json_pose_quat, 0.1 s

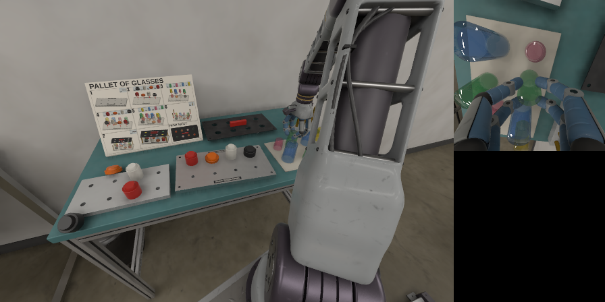R 673 -416 65, 0 0 -100, 100 -6 0, 18, tips 18 -17 146, 18 17 146, -18 17 146, -18 -17 146. Base. Camera 300 146 467, 66 -39 -64, -51 -86 0
{"arm": {"position": [0.673, -0.416, 0.065], "rotation": [0.002, 0.729, 0.684, -0.001], "gripper": 0.018, "thumb": [0.018, -0.017, 0.146], "index": [0.018, 0.017, 0.146], "middle": [-0.018, 0.017, 0.146], "ring": [-0.018, -0.017, 0.146]}, "base": [0.000, 0.000, 0.000]}

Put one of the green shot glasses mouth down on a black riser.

{"arm": {"position": [0.673, -0.416, 0.073], "gripper": 0.002, "thumb": [0.018, -0.001, 0.139], "index": [0.018, -0.005, 0.135], "middle": [-0.018, -0.005, 0.135], "ring": [-0.018, 0.005, 0.135]}}
